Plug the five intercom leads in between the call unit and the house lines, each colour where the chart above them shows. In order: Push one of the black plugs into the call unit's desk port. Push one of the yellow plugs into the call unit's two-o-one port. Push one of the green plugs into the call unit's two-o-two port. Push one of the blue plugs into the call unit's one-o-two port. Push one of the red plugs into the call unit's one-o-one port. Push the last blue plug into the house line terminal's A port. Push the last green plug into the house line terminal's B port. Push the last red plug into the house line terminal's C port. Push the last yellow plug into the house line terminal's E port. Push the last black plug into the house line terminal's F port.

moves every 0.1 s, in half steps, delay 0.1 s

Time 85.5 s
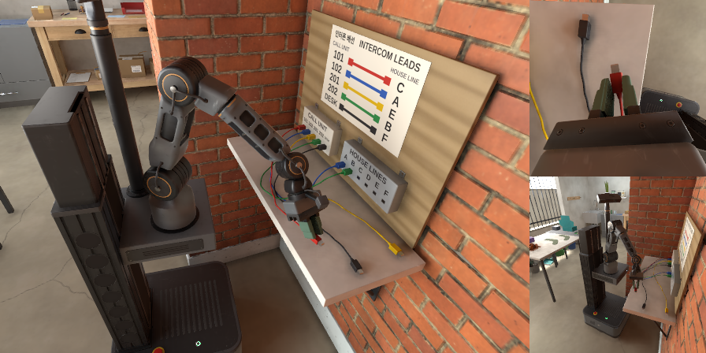C536 R541650403540581457427500432017e451565440

R539460557500436500500
R543474564500432500500
R545478572500430500500
R544482574500430500500
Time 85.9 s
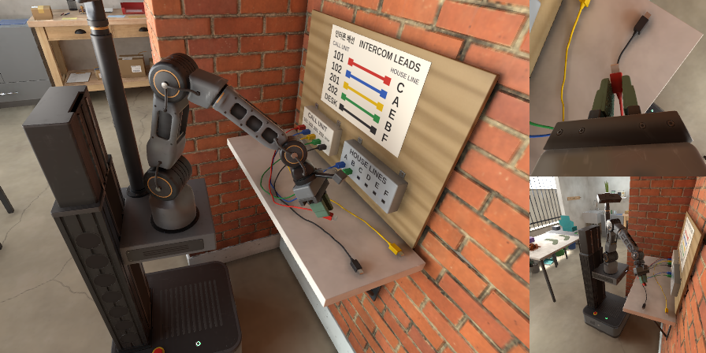C536 R551642419556581484473500404017e448564441

R541486577501430502500
R540490588500432500500
R542494600500434500500
R537500593500440500500
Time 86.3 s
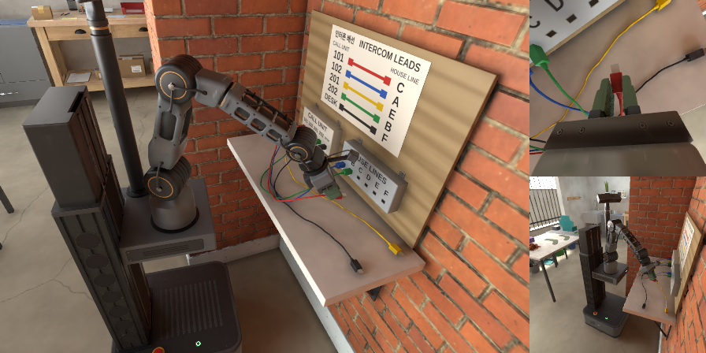C536 R558640435557581509515500401017e453565441

R534506575501450502500
R536510554501470502500
R539510538
R530506522
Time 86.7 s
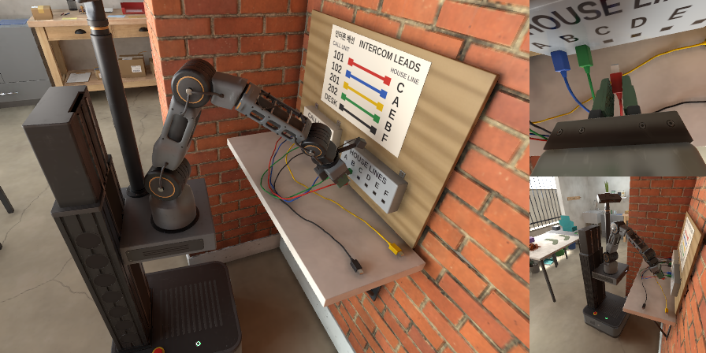C536 R566641448553582522538500407017e461568442

R518502509
hold
hold
hold
R504498501
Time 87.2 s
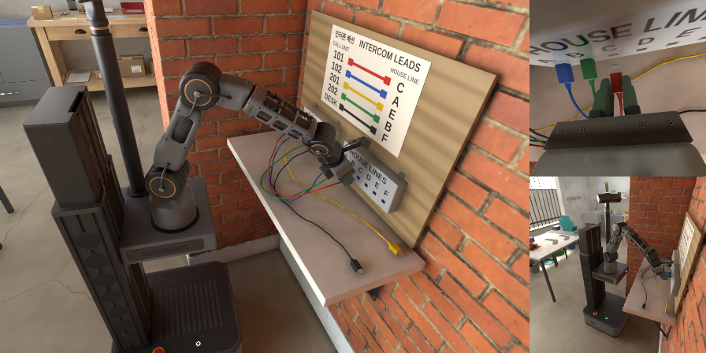C536 R568642449553582522538500407017e463569442

R511494501501500497500
R514494504
R516498505500500500500
R517500507
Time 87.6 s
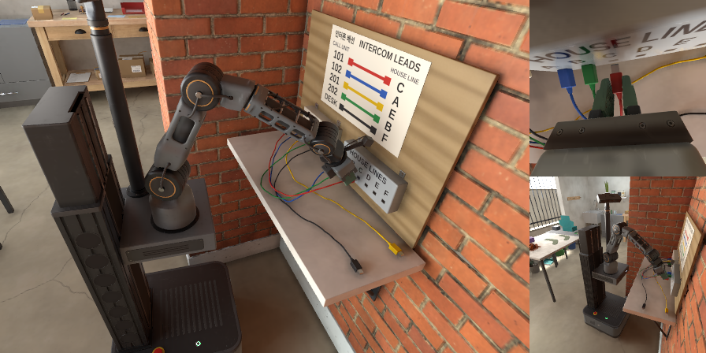C536 R571641449554581522538500407017e465570442

R517500507
hold
hold
hold
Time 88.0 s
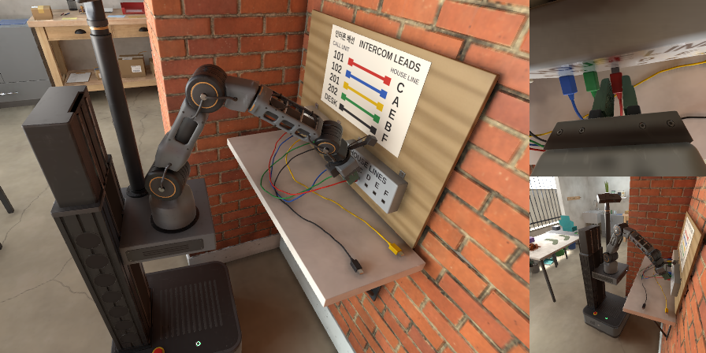C536 R573641450553582522538501408017e467571442

hold
R514500504
R521500508
R526500511
R531500511
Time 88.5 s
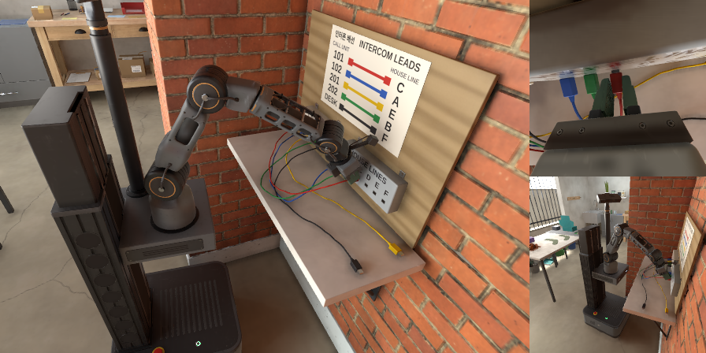C536 R574641451552582522538501408017e469572442

hold
R524500509
hold
hold
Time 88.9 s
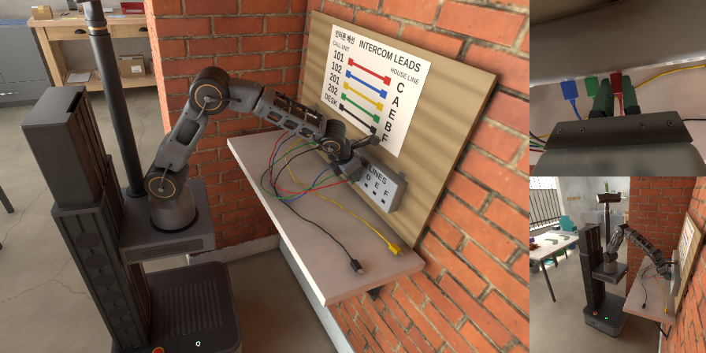C536 R575641451551583522538501407017e470572443

R514500506
R505500503
R500500500
R496498499
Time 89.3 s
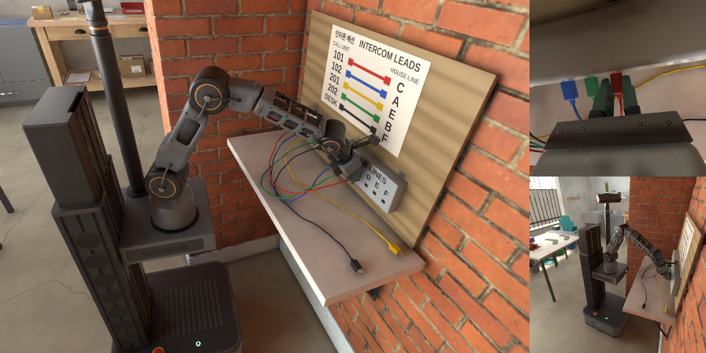C536 R575641451552582522538500407017e468572443

R495498497
hold
hold
R498498501500500500515
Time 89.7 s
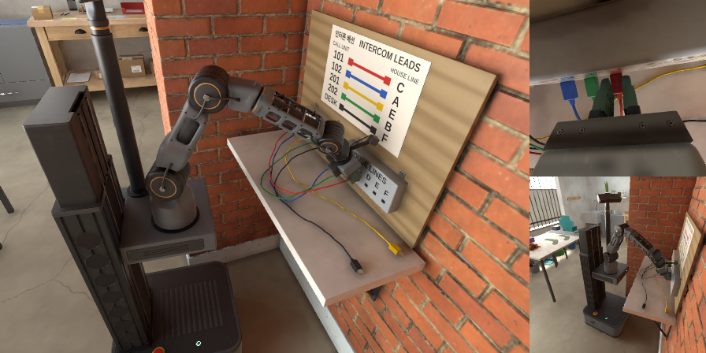C536 R575641451553582522538500407017e468571442

hold
hold
hold
hold
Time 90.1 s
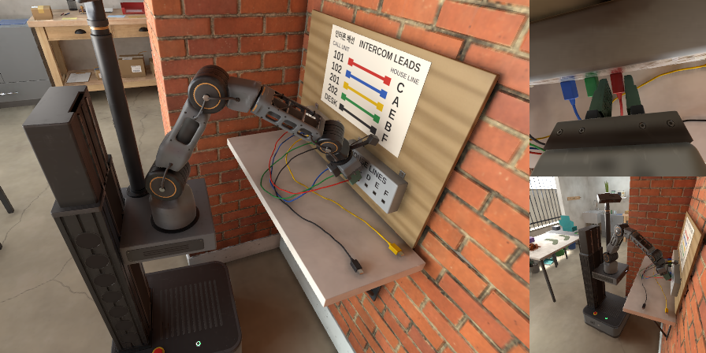C536 R574641451554582522538500407031e468571442

hold
hold
hold
R483476493
R466456485
